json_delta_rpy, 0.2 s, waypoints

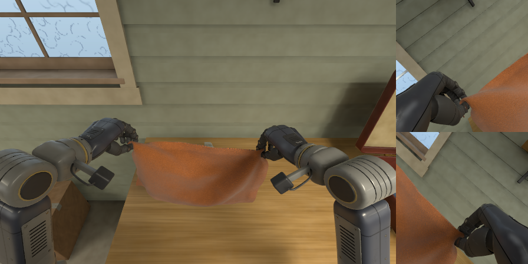R 472 -176 1159, 46 12 -88, 84 27 48, 0, tips 15 40 125, 21 51 126, 6 51 127, -13 47 122, -28 48 109. L 466 179 1187, 48 -17 -86, -82 26 -51, 0, tips 19 -46 122, 21 -62 126, 4 -56 124, -12 -53 122, -27 -55 109. Base. Head 0 40. Camera 118 0 1526, 76 0 -65, 0 -100 0

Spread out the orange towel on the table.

{"right": {"position": {"x": -0.4, "y": -4.1, "z": 12.1}, "rotation": {"roll": 1.4, "pitch": -0.8, "yaw": -4.4}, "grip": 0.01, "thumb": {"thumb_x": 3.6, "thumb_y": 30.8, "thumb_z": -15.1}, "index": {"index_x": -1.8, "index_y": -16.7, "index_z": -7.8}, "middle": {"middle_x": -0.8, "middle_y": -11.7, "middle_z": -6.6}, "ring": {"ring_x": 0.0, "ring_y": 0.7, "ring_z": 0.0}, "little": {"little_x": 0.1, "little_y": 0.0, "little_z": 0.0}}, "left": {"position": {"x": 4.0, "y": 0.5, "z": -14.2}, "rotation": {"roll": 0.9, "pitch": 0.4, "yaw": 5.4}, "thumb": {"thumb_x": -0.2, "thumb_y": -19.0, "thumb_z": -9.5}, "index": {"index_x": -0.8, "index_y": 18.5, "index_z": -7.2}, "middle": {"middle_x": 1.1, "middle_y": 5.3, "middle_z": -3.1}, "ring": {"ring_x": 0.0, "ring_y": -0.9, "ring_z": 0.0}, "little": {"little_x": -0.1, "little_y": 0.1, "little_z": 0.0}}, "base": {"forward": 0.1, "left": 0.1, "turn_left": 0.0}}
